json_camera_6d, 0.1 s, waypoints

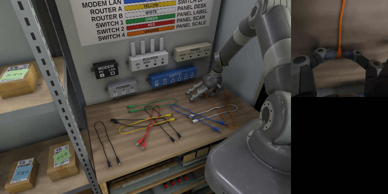R 399 -8 1177, -8 73 68, -97 10 -21, 10, tips 0 -19 158, 30 125 157, 0 15 161, -30 125 157. Base. Camera 711, -4 -81 -59
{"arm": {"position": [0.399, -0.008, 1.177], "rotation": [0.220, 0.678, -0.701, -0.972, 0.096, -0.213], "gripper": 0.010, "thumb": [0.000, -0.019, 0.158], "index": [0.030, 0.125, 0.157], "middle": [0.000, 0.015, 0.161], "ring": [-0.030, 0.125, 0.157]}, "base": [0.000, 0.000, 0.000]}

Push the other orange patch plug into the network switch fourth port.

{"arm": {"position": [0.398, -0.016, 1.171], "rotation": [0.204, 0.678, -0.706, -0.976, 0.085, -0.201], "gripper": 0.000, "thumb": [0.000, -0.002, 0.146], "index": [0.030, 0.118, 0.163], "middle": [0.000, -0.013, 0.140], "ring": [-0.030, 0.118, 0.163]}, "base": [0.000, 0.000, 0.000]}
